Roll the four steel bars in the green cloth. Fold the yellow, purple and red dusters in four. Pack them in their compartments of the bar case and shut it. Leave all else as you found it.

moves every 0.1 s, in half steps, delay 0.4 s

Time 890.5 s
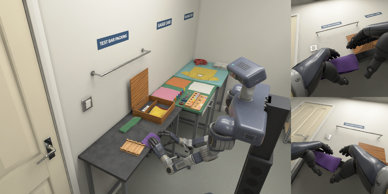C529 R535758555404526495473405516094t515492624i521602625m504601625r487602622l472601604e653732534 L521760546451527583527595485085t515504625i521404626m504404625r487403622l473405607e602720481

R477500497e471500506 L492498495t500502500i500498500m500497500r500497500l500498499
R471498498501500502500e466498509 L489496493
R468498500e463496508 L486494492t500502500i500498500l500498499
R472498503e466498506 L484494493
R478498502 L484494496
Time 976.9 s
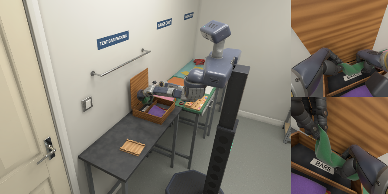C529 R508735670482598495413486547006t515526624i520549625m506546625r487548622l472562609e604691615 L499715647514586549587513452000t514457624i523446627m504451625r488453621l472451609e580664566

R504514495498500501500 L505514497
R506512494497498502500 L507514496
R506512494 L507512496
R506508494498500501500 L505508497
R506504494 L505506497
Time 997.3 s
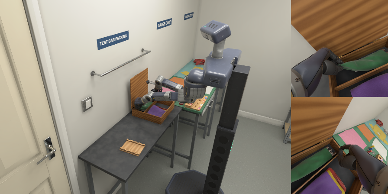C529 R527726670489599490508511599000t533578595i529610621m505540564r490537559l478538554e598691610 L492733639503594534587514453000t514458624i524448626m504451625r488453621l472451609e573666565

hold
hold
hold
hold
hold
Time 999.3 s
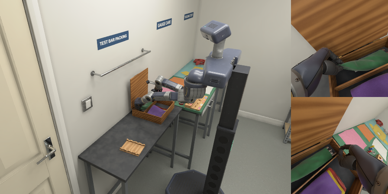C529 R527726670489599490508511599000t533578595i529610621m505540564r490537559l478538554e598691610 L492733639503594534587514453000t514458624i524448626m504451625r488453621l472451609e573666565

hold
L499496494498500501500
L498496492
L497494490498498501500t504479491i495516493e499492505
L496494489497498502500t504475488i495518492m501507496e499492505
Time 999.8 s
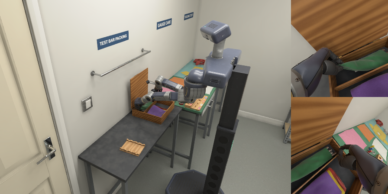C529 R527726670489599490508511599000t533578595i529610621m505540564r490537559l478538554e598691610 L492733639503594534587514453000t514458624i524448626m504451625r488453621l472451609e573666565

L495494487496500505500t505471487i497521491m501508496e499494503
L494494485495500503500t505468484i499526489m501509495e498498501
L494494485495498503500t503475488i498521491m501507496e499498503
L494494485495498503500t503475489
L495494487495500503500t504476489i497519492m502505497
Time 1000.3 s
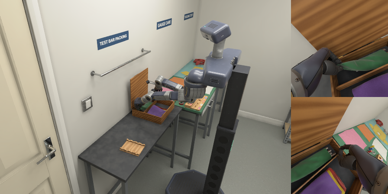C529 R527726670489599490508511599000t533578595i529610621m505540564r490537559l478538554e598691610 L491733638501595531587514453000t514458624i520445627m503451625r488453621l472451609e574665565

L495494487495500503500t503479491i498518493
L496496489t504475489i498520492m502506497
L499496491498500501500t504471486i496522490m502508496
Lt503479491i496517493m501506497
L500496496t504477490i498519492
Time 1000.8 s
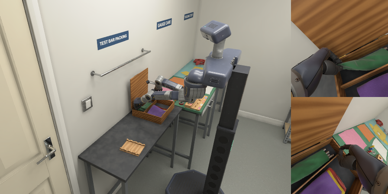C529 R527726670489599490508511599000t533578595i529610621m505540564r490537559l478538554e598691610 L490732635499596527587514453000t514457624i522446627m503452625r488453621l472451609e575665565

Lt504478491i499519493
Lt504477490i502521492
Lt503479491i501519493
Lt504476490i502520493
Lt504478491i501519493
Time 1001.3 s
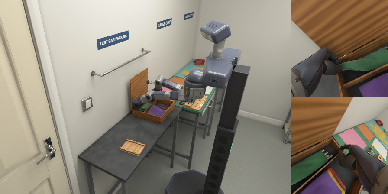C529 R527726670489599490508511599000t533578595i529610621m505540564r490537559l478538554e598691610 L489732634498597525587514453000t513458625i518445627m503452625r488453621l472451609e575665565

hold
Lt504474489i502521492m502506497
Lt502479492i499517494m501504498
hold
hold
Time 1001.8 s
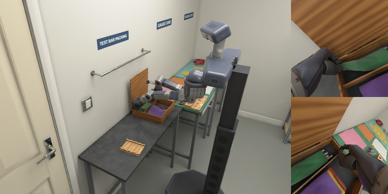C529 R527726670489599490508511599000t533578595i529610621m505540564r490537559l478538554e598691610 L489732634498597525587514453000t514459625i519446627m503452625r488453621l472451609e575665565

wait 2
R499498498 L504500500498500501500
R499498498499502498500 L506504503497498502500
R496498498497504499500 L511506507495498503500
R496498498497506499500 L512508509493500504500
R496500498497506499500 L513510511493500504500
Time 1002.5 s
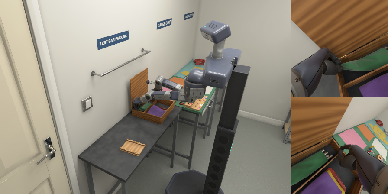C529 R527726670489599490508511599000t533578595i529610621m505540564r490537559l478538554e598691610 L489732634498597525587514453000t514459625i518446626m503453625r488453621l472451609e575665565

R495500499496506500500 L512508509493498504500
R495500499496506500500 L511506507493498504500
R495500499497506499500 L509506504495500503500t503479492
R496502498497508499500 Lt502487495i502510497m501498499r499495501l499496501
R496502498497508499500 Lt501502498i503497499m500488500r500490500l499488501
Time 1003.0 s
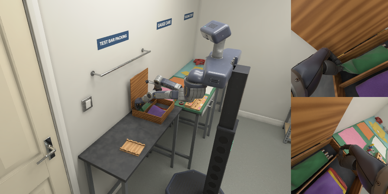C529 R526726670490599488513513598000t533578595i529610621m505540564r490537559l478538554e596690610 L491734636494598519587514453000t514459625i518446626m503453625r488453621l472451609e574665566

R497502499498506501500 L501498497t501513499i502489500m500479502r499478502l500482500
R497504499497506502500 Lt500515500i501485500m500483501r500483501
R499504498496508500500 Lt500513501i500487499m500489500r500490499l501493499
R499504498497508499500 Lt500505500i500495499m500497499l501496500
R497504499497506499500 Li500500499m500500499
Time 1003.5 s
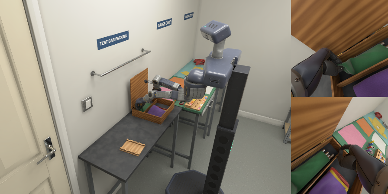C529 R525727670489598485519516597000t533578595i529610621m505540564r490537559l478538554e593688612 L493736638493598516587514453000t515460624i521445626m504446625r487446622l471443610e574665565

R497504499497506499500 Lm500501500l500498500
R499506498496506500500 L501494495
R501508497496506500500 L500492493
R501506497497508499500 L502486492503500498500e507488508
R499506498497508499500 L501480490506502499500
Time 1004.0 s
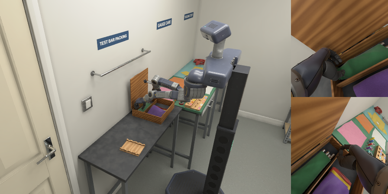C529 R524729670488598483525520595000t533578595i529610621m505540564r490537559l478538554e591687612 L493736638493598516587514453027t515474624i521432625m504432625r487432621l473431610e574665565

R499508498 L502474487511504498500
R501510497497504502500 L501470481512504497500
R502514496 L500466477513504495500
R502518499497500499500 L499464470513506495500
R502524499497500499500 L500464468514508496500
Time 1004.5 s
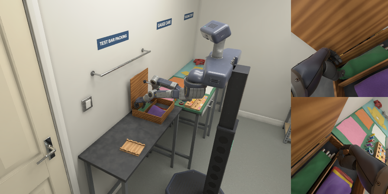C529 R523731670487597480531523592000t533578595i529610621m505540564r490537559l478538554e589685613 L493732637494598519587515453026t515474624i521432625m504433625r487432621l472430609e576664566

R499526498497500499500 L501464467514510496500
R501526497497500499500 L502466464515510494500e504522484
R501522497497500502500 L503466461515510494500
R501520497 L502470460513510495500
R501518497 L501474462511508496500
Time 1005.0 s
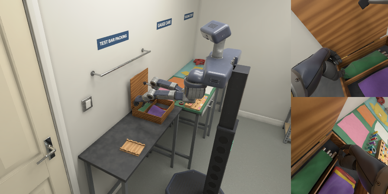C529 R523737670487597477533526591000t533578595i529610621m505540564r490537559l478538554e588685614 L493723630499595531585518450026t515474624i521432625m504433625r487432621l472430609e582666564

R500514496498500501500 L501480467510506497500
R500510496 L503486473507504496500
R501504497 L503492485
L500498493502502499500
hold
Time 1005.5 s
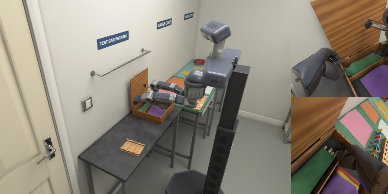C529 R523743670486596475532528590000t533578595i529610621m505540564r490537559l478538554e588685614 L494715621506590542581521445026t515474624i521432625m504433625r487432621l472430609e584673559

hold
R501496497498500504500
R501494495492500507500
R500492493487500510500
R498490492484500509500
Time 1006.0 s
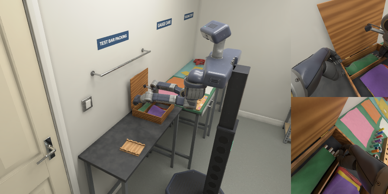C529 R523744670486596474532529590000t533578595i529610621m505540564r490537559l478538554e588685614 L494714619508589544580521444026t515474624i521432625m504433625r487432621l472430609e583675557

R498490492483500510500
R498490492483500510500
R498490492483500510500
R498490492483500510500
R498490492483500510500
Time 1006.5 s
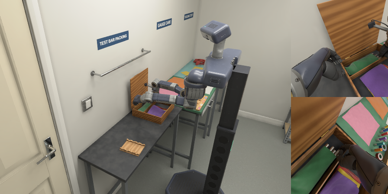C529 R522743668480591465530540587000t533578595i529610621m505540564r490537559l478538554e589685615 L494714619508589544580521444026t515474624i521432625m504433625r487432621l472430609e583674557

R499490494481500511500
R499490494481500511500
R500492493483500510500
R500492493483500510500
R498492492483500510500i500498501 L501498497
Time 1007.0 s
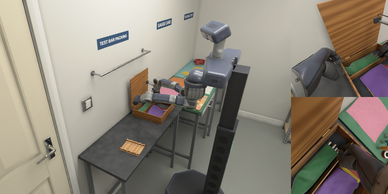C529 R521740666470580449525559577000t533578595i529611621m505540564r490537559l478538554e588684617 L494714619508589544580521444026t515474624i521432625m504433625r487432621l472430609e583674557

R498494492484500512500
R499494494484500512500
R499496491488500507500
R497496488493500504500
R496496489497498502500
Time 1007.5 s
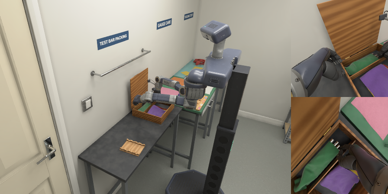C529 R520738664463569437519571567000t533578595i529610621m505540564r490537559l478538554e587682619 L494714619508589544580521444026t515474624i521432625m504433625r487432621l472430609e583674557

R497498490
hold
hold
hold
hold
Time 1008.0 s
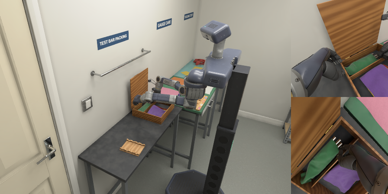C529 R519737663460562432515578561000t533578595i529610621m505540564r490537559l478538554e587682620 L494714619508589544580521444026t515474624i521432625m504433625r487432621l472430609e583674557

hold
hold
hold
R502498496503500498500i500499500
R503500498510500497500
R505502501515500494500
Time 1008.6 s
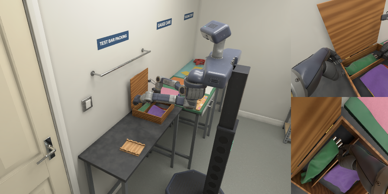C529 R519737662461562432515578561000t533578595i529610621m505540564r490537559l478538554e587682620 L494714619508589544580521444026t515474624i521432625m504433625r487432621l472430609e583674557

R506504503518498492500i500501500
R506504503523498491500
R506506503524498490500
R505506504526498489500
R505506504526498489500
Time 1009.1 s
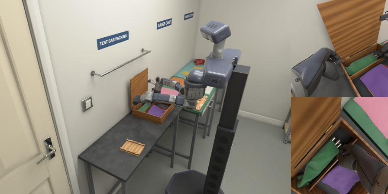C529 R520738663463568437517572567000t533578595i529609622m505540564r490537559l478538554e588683618 L494714619508589544580521444026t515474624i521432625m504433625r487432621l472430609e583674557

R506508506524498490500
R505508509524496490500
R504510507524496490500
R502510503525496492500
R496506505519494496500
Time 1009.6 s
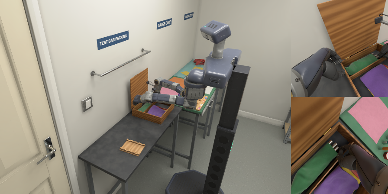C529 R522741665472584454522552582000t533578595i529610622m505540564r490537559l478538554e590686615 L494714619508589544580521444026t515474624i521432625m504433625r487432621l472430609e583674557

R491502508512492500500
R487502510508494502500
R489500509504496502500
R493498504498498504500
R496496498494498506500
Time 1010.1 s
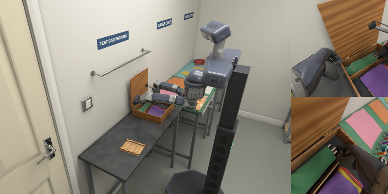C529 R522744669479593471520534592000t533578595i529610622m505540564r490537559l478538554e592687612 L494714619508589544580521444026t515474624i521432625m504433625r487432621l472430609e583674557

R499492494488498507500
R500490493483500510500
R499490491481500511500
R499492491483498510500
R499490494483498510500
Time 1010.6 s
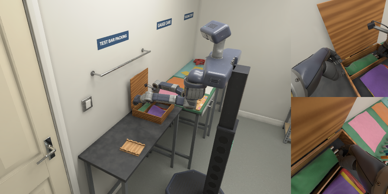C529 R519744670477592469516535592000t533578595i529610622m505540564r490537559l478538554e591687613 L494714619508589544580521444026t515474624i521432625m504433625r487432621l472430609e583674557

R499492494481500511500
R499492491481500511500
R500492493482498513500
R499492494484498512500
R499492494483498510500i500498500
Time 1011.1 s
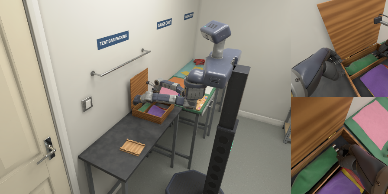C529 R518741668467582452510553584000t533578595i529611621m505540564r490537559l478538554e591686616 L494714619508589544580521444026t515474624i521432625m504433625r487432621l472430609e583674557

R499494494481498511500
R500494493481500511500i500498500
R499494491486500508500
R497496490491500505500i500498501
R497498490495500503500
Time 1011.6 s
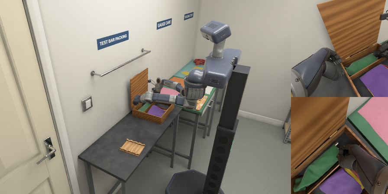C529 R517739666461570440504566575000t533578595i529610621m505540564r490537559l478538554e590685617 L494714619508589544580521444026t515474624i521432625m504433625r487432621l472430609e583674557

R499498491i499497501
R500498493i499499501
Ri499499501
hold
hold
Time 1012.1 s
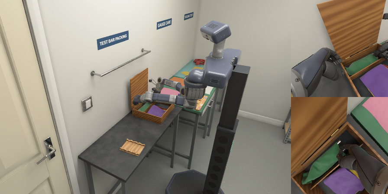C529 R516738664457561434499573568000t533578595i529609621m505540564r490537559l478538554e589684619 L494714619508589544580521444026t515474624i521432625m504433625r487432621l472430609e583674557

Ri499500500
hold
hold
hold
hold
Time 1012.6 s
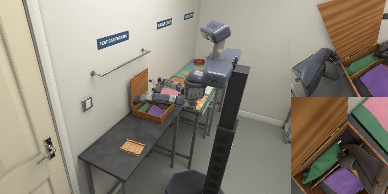C529 R516738664457561434499573568000t533578595i529609622m505540564r490537559l478538554e589684619 L494714619508589544580521444026t515474624i521432625m504433625r487432621l472430609e583674557

hold
hold
Ri500500499
hold
R501498497502500499500
R503500501505500497500i500499500
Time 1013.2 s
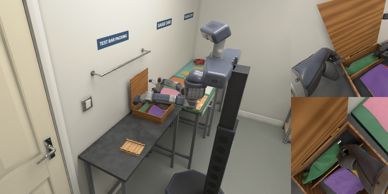C529 R516738664457561434499573568000t533578595i528609622m505540564r490537559l478538554e589684619 L494714619508589544580521444026t515474624i521432625m504433625r487432621l472430609e583674557

R502500503509500492500
R503500505513502490500i500499501
R503500505517502490500i500501501
R505504504519502489500i500501500
R505504504520502486500i500501500
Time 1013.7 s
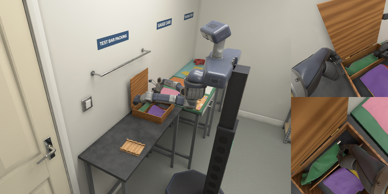C529 R517739665458564435501572570000t533578595i529609621m505540564r490537559l478538554e590684619 L494714619508589544580521444026t515474624i521432625m504433625r487432621l472430609e583674557

R506504506519504484500
R505504504519504484500
R505502501516504484500
R506502499511504487500
R508500493506504490500
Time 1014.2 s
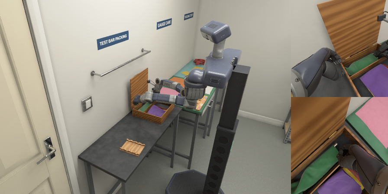C529 R518740667466578447510559580000t533578595i529610621m505540564r490537559l478538554e590685617 L494714619508589544580521444026t515474624i521432625m504433625r487432621l472430609e583674557

R508500493503504494500
R506498494
hold
hold
hold
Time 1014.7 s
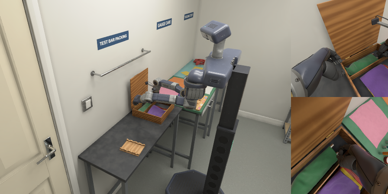C529 R520742668474586457519548585000t533578595i529610622m505540564r490537559l478538554e589685616 L494714619508589544580521444026t515474624i521432625m504433625r487432621l472430609e583674557

R501498497497500499500
R502496496494500501500
R501494495491500505500
R500494493491500508500
R500494493488500507500
R500492493484500509500
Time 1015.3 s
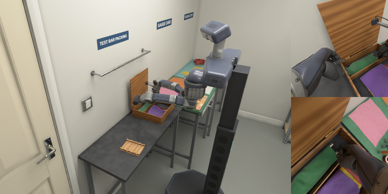C529 R520742668474586456520549585000t533578595i529610622m505540564r490537559l478538554e589685615 L494714619508589544580521444026t515474624i521432625m504433625r487432621l472430609e583674557

R498492492483500510500
R498492492484498509500
R499492494484500509500
R499494494484500509500
R499494494484500509500
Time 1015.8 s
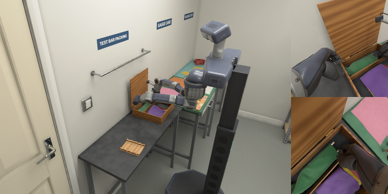C529 R520740666468578447517560578000t533578595i529610621m505540564r490537559l478538554e589684616 L494714619508589544580521444026t515474624i521432625m504433625r487432621l472430609e583674557

R500494493484500509500
R499494491486500508500
R498494492488500507500
R498496492
R498498492
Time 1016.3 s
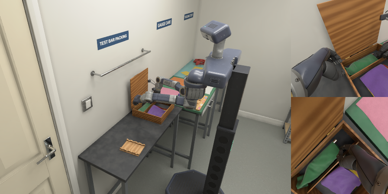C529 R519738664462566436511572568000t533578595i529610621m505540564r490537559l478538554e588683619 L494714619508589544580521444026t515474624i521432625m504433625r487432621l472430609e583674557

R501500495504498500500i500499500
R504500500511498498500
R506502503516498495500
R505502504519498493500
R506504506523498491500
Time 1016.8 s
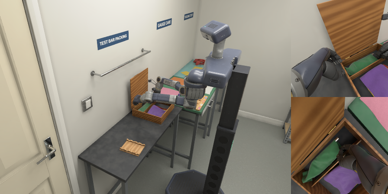C529 R518738663460560431508577563000t533578595i529611621m505540564r490537559l478538554e588682620 L494714619508589544580521444026t515474624i521432625m504433625r487432621l472430609e583674557

R509506507525498492500
R507506508526496494500
R506508506526494496500
R502508508527494498500
R502510508527492498500
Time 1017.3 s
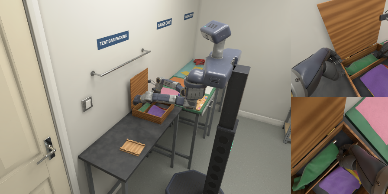C529 R520739665465574442510564576000t533578595i529610621m505540564r490537559l478538554e590685617 L494714619508589544580521444026t515474624i521432625m504433625r487432621l472430609e583674557

R500510507523490500500
R496510509523488503500
R493508511520488507500
R490508511514488508500
R488508512510488508500m500500501
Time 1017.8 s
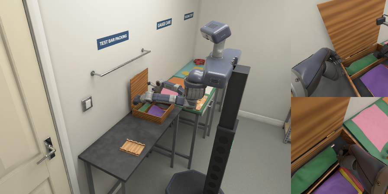C529 R521743669470586460506544590000t533578595i529610621m505540564r490537559l478538554e594688613 L494714619508589544580521444026t515474624i521432625m504433625r487432621l472430609e583674557

R490504511507490508500
hold
R497502502501498502500r499501501
Rr499502501
hold
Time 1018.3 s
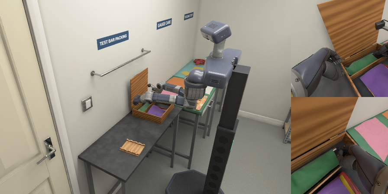C529 R518745672469590469494531595000t533578595i529610621m505540564r491537558l478538554e597690612 L494714619508589544580521444026t515474624i521432625m504433625r487432621l472430609e583674557

Rr500502502
hold
Rr500501503
R497498499496500500500
R497494499492500498500r499501503
R497490499491500496500r499501503
R496486500491502496500
